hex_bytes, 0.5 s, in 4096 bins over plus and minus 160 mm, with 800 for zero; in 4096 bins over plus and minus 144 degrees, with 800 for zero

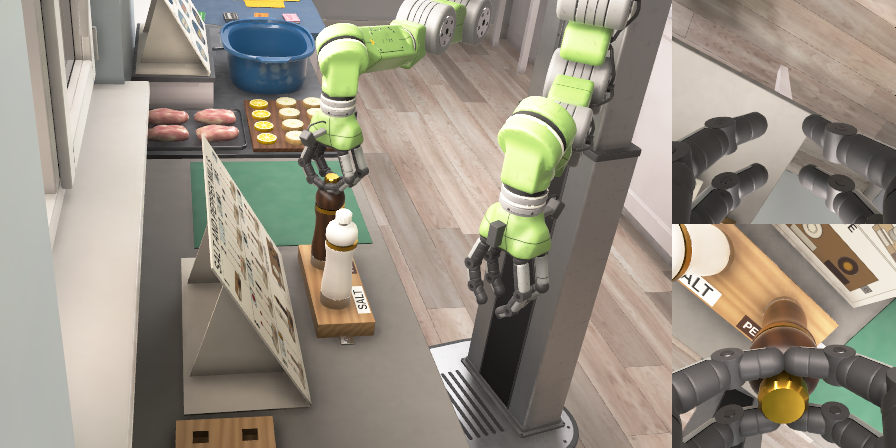R 45 695 1284, 0 100 0, -81 0 59, 0, tips 18 -7 131, 18 7 131, -18 7 132, -18 -9 131. L 283 658 926, 0 100 0, 60 0 -80, 21, tips 18 18 147, 18 -18 147, -18 -18 146, -18 18 147. Base. Camera 887, 4 51 86, 100 -8 0

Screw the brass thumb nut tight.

7F98037F87FE803B62FF980084A7DB80078D7BF8007947BA8008767C0800800800800800800D50800800800800800800800800800800800800800800800
